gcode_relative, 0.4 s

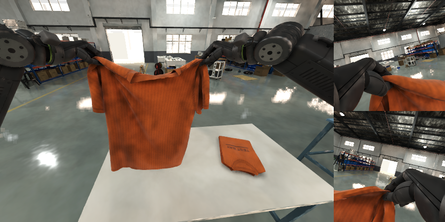R 577 -177 1582, 48 57 -67, 82 -1 58, 0, tips 13 37 105, 19 46 107, 4 44 106, -10 38 102, -23 40 92. L 579 176 1582, 47 -57 -67, -82 -1 -57, 0, tips 11 -42 101, 18 -48 105, 2 -49 106, -10 -41 103, -23 -43 92. Base. Head -5 30. Camera 144 -10 1635, 86 -7 -50, -9 -100 0

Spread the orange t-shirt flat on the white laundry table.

T1 G91 G1 X0.4 Y1.2 Z0.0
T2 G91 G1 X0.4 Y1.2 Z-0.3
